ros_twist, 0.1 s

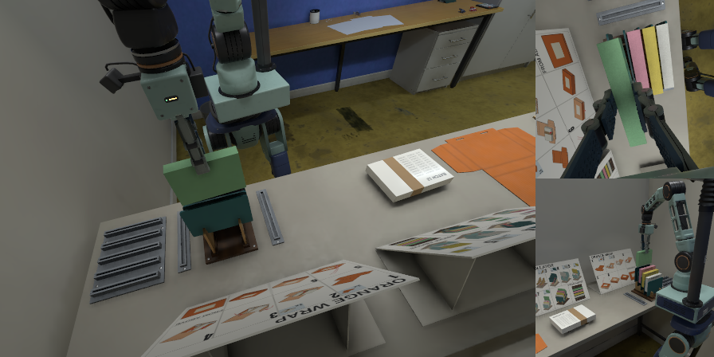R 459 -183 331, 0 0 -100, -100 4 0, 24. Base. Camera 842 -151 638, -66 17 -73, 34 94 -8

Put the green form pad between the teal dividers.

twist: {linear: {x: -0.005, y: -0.008, z: -0.006}, angular: {x: 0.04, y: 0.01, z: -0.07}}
gripper: {position: 0.017}
cmd_vel: {linear: {x: 0.000, y: 0.000}, angular: {z: 0.00}}
